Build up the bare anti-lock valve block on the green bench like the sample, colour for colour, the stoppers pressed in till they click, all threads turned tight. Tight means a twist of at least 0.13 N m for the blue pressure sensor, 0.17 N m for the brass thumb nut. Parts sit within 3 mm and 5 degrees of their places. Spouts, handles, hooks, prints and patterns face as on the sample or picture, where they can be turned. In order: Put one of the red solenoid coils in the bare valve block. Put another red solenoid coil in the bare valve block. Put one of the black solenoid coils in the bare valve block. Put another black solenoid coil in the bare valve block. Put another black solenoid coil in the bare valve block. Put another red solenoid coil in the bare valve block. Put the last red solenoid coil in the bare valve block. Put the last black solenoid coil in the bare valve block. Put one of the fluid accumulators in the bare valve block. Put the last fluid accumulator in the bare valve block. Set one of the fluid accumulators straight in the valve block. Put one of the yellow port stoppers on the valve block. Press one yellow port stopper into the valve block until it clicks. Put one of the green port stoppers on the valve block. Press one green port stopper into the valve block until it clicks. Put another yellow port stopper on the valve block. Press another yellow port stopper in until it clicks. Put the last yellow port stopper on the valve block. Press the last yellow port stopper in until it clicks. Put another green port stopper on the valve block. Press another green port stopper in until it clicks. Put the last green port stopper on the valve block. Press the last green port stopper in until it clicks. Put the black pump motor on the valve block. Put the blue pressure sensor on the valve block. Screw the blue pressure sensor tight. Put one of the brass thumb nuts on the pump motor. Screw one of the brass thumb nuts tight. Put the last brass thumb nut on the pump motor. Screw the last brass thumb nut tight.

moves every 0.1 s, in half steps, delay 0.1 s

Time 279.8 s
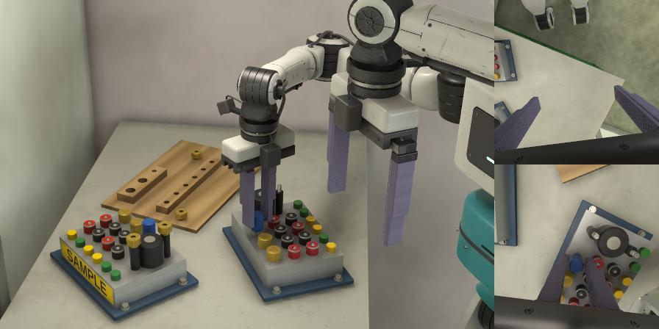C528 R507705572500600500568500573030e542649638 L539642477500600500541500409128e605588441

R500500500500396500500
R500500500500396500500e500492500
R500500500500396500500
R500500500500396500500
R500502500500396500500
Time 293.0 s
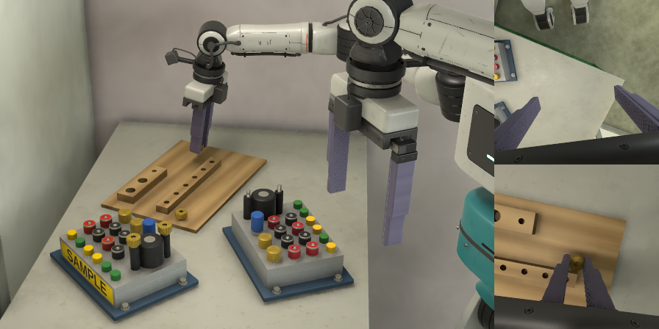C528 R476711660486599505534500594023e562644653 L539642477500600500541500409128e605587441

R533460410499470498500
R532464408499470498500
R533468405499468498500
R533468405497468499500
R533468405497468499500
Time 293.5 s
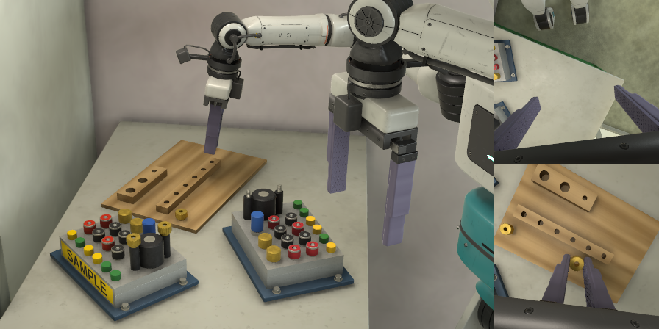C528 R485701635485599502505499600023e567641655 L539642477500600500541500409128e604587441

R533468405499468498500
R533468405499468498500
R533468405499470498500
R533470405499470498500
R533472405499468498500
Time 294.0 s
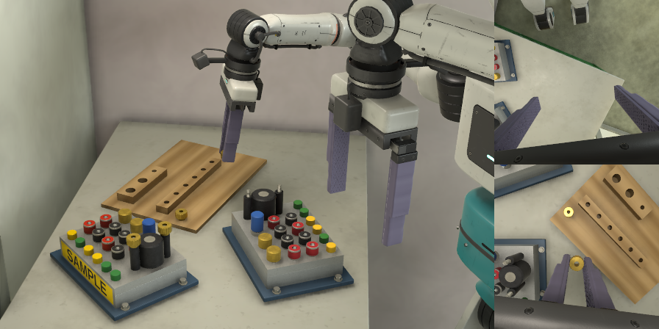C528 R494692609486599497476499597023e562642653 L540642477500600500541500409128e604587441

R534478407497470499500
R532486415497472499500
R525498432499478498500
R517510452499484498500e480498488 Le502500499
R509520475500490500500
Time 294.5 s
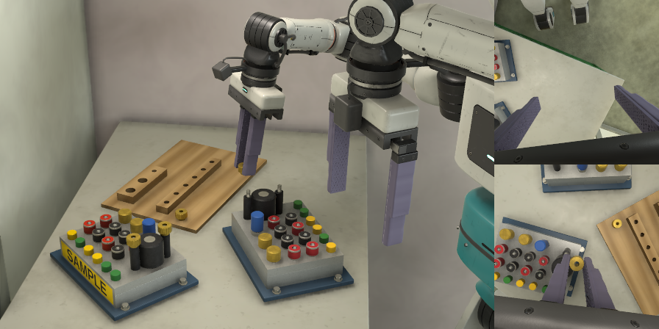C528 R502689587488599494452500588023e554644648 L540642477500600500541500409128e605587441

R503522489498494501500
R501516497
R500504500500498500500
hold
R500500500
